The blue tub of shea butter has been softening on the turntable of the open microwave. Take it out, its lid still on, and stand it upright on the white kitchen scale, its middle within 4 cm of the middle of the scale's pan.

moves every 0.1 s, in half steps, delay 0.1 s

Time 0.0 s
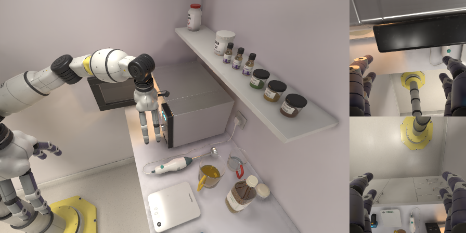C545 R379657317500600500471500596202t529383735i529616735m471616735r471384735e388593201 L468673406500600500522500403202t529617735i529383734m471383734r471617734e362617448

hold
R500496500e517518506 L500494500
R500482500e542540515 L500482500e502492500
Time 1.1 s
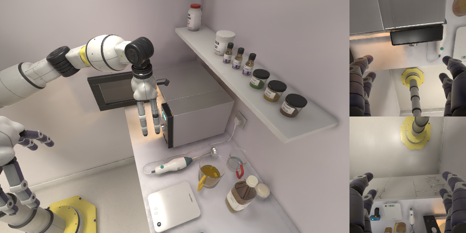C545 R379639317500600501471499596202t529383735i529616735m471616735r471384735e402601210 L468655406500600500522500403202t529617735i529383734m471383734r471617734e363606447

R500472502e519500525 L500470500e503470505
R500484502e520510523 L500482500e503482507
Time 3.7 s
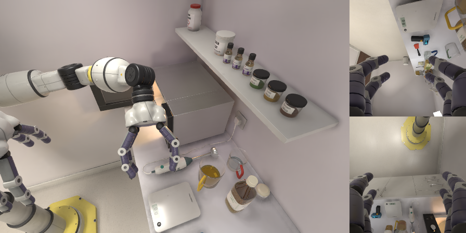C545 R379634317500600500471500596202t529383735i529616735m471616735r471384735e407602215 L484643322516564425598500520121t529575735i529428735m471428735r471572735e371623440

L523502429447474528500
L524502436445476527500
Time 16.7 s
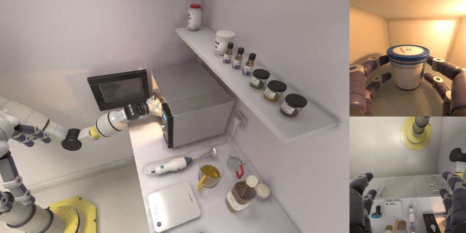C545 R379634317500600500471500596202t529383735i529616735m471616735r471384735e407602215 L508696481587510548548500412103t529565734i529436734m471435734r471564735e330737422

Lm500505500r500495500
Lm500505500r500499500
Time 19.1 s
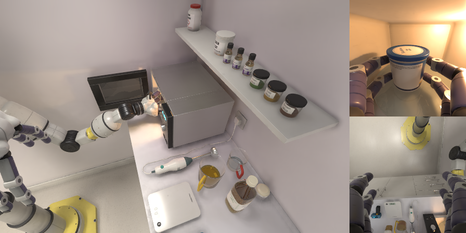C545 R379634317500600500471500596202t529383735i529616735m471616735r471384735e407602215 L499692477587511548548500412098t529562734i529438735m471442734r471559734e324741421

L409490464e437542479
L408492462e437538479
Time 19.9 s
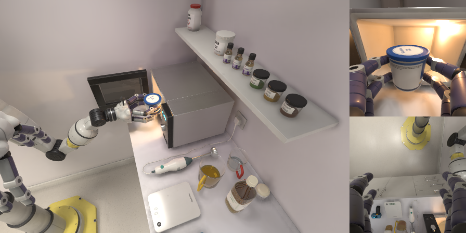C545 R379634317500600500471500596202t529383735i529616735m471616735r471384735e407602215 L462690457590511543543500410098t529562734i529438735m471442734r471559734e297757412

L464490409500512498500e466512468
L478492403500512498500e476508470
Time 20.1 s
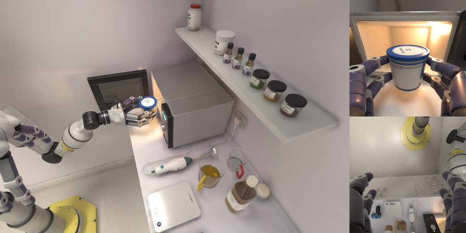C545 R379634317500600500471500596202t529383735i529616735m471616735r471384735e407602215 L456690447591511540540501408098t529562734i529438735m471442734r471559734e292759409

L491492396500514500500e486504470
L502490394500516500500e495500474
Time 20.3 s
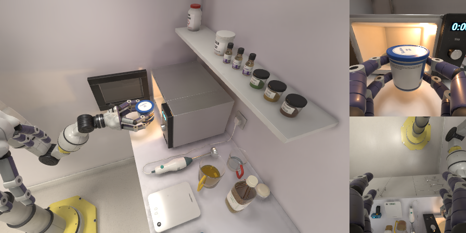C545 R379634317500600500471500596202t529383735i529616735m471616735r471384735e407602215 L453689437593510536536500407098t529562734i529438735m471442734r471559734e289760405

L513492392500518500500e505498478
L520494396500516500500e510496482
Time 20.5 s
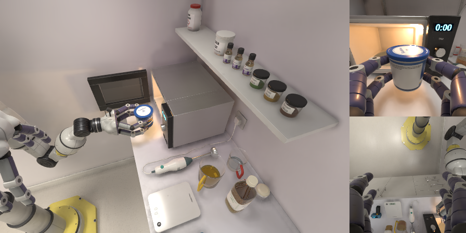C545 R379634317500600500471500596202t529383735i529616735m471616735r471384735e407602215 L454688425595510531531501405098t529562734i529438735m471442734r471559734e288760402

L528494396500518498500e515492485
L534492397500518498500e521490488
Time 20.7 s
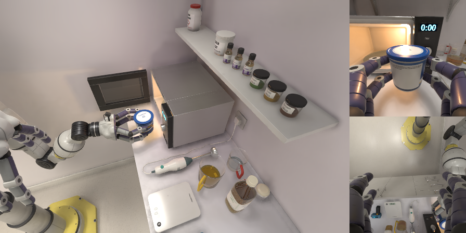C545 R379634317500600500471500596202t529383735i529616735m471616735r471384735e407602215 L456688414596511526526501403098t529562734i529438735m471442734r471559734e289760399

L538494396498520500500e526490491
L540492396498520500500e532488493
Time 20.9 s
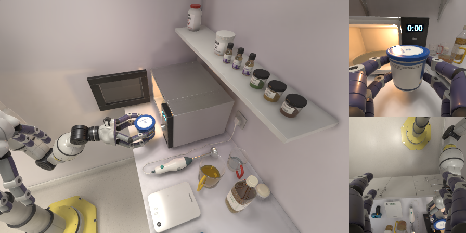C545 R379634317500600500471500596202t529383735i529616735m471616735r471384735e407602215 L459688403597510521521501402098t529562734i529438735m471442734r471559734e291758397

L538494398500520500500e532486494
L538494400500520498500e531486496
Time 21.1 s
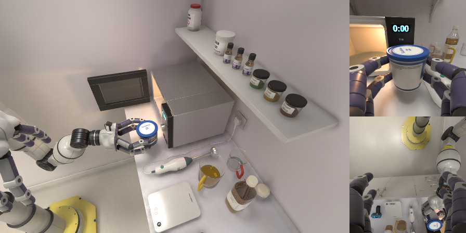C545 R379634317500600500471500596202t529383735i529616735m471616735r471384735e407602215 L464687392598511514514500401098t529562734i529438735m471442734r471559734e294757395

L540492398500520498500e536484504
L540494398500520500500e549482537
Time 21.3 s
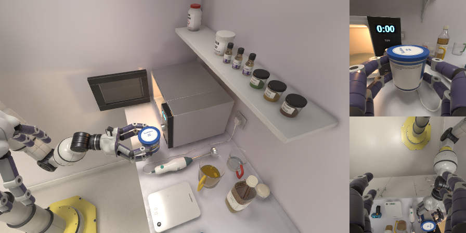C545 R379634317500600500471500596202t529383735i529616735m471616735r471384735e407602215 L468687381599510508508500400098t529562734i529438735m471442734r471559734e298755393

L540492400500520500500e553480540
L537496402500520500500e547478518
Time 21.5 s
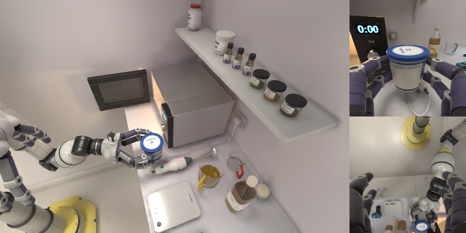C545 R379634317500600500471500596202t529383735i529616735m471616735r471384735e407602215 L473686369599510502502501400098t529562734i529438735m471442734r471559734e303753394

L538494398498520500500e544476503
L540492398498520500500e546474497
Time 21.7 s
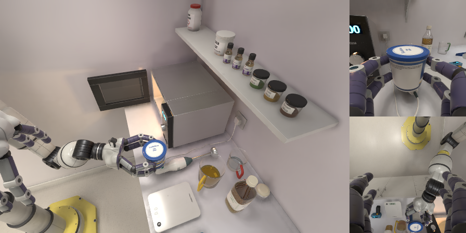C545 R379634317500600500471500596202t529383735i529616735m471616735r471384735e407602215 L477686359599511496496501400098t529562734i529438735m471442734r471559734e307751395

L542492398500520500500e556470518
L541496404500520500500e562466536
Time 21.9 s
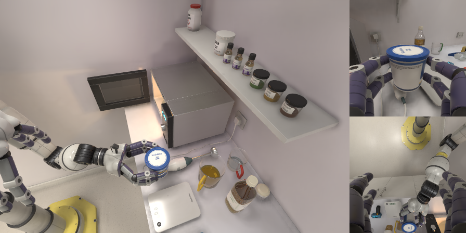C545 R379634317500600500471500596202t529383735i529616735m471616735r471384735e407602215 L481686347599511490490500400098t529562734i529438735m471442734r471559734e312748393

L543502411500518498500e556466526
L546514420500518500500e545470510
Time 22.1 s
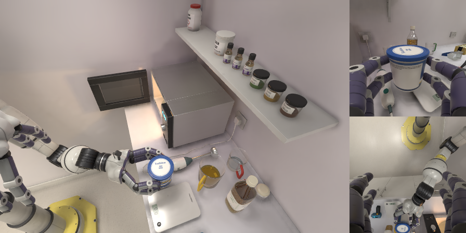C545 R379634317500600500471500596202t529383735i529616735m471616735r471384735e407602215 L486685336598511485484500401098t529562734i529438735m471442734r471559734e318744395

L549524435500516500500e536474502
L549528451498512500500e532476503
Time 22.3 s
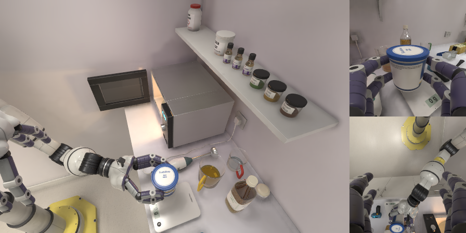C545 R379634317500600500471500596202t529383735i529616735m471616735r471384735e407602215 L491687327597511480479501402098t529562734i529438735m471442734r471559734e323741395

L547534469e525480505
L545536481500506500500e520484504
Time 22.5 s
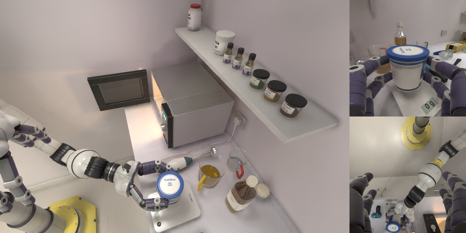C545 R379634317500600500471500596202t529383735i529616735m471616735r471384735e407602215 L497691321596511476476500403098t529562734i529438735m471442734r471559734e326738394

L535532489e515488505
L526522495
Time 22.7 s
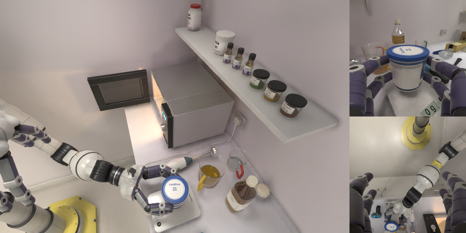C545 R379634317500600500471500596202t529383735i529616735m471616735r471384735e407602216 L502695319596511475474500403098t529562734i529438735m471442734r471559734e328737393

L511508498
hold
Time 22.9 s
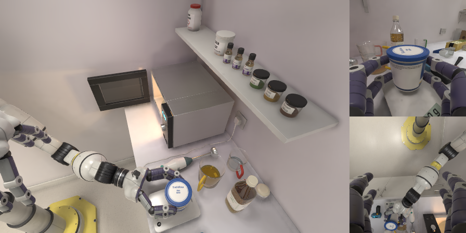C545 R379634317500600500471500596202t529383735i529616735m471616735r471384735e407602215 L505698318596511474474501404098t529562734i529438735m471442734r471559734e330736393

hold
hold
